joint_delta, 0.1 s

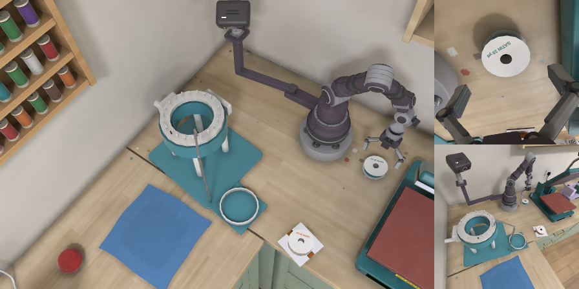R joints -62 30 49 134 35 25 96, 10 184 71, 18 -1 -98, 7 100 0, 92. Camera 727 229 1176, -37 -37 -85, -60 80 -9

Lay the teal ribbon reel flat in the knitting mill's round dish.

R500505512499506501512500
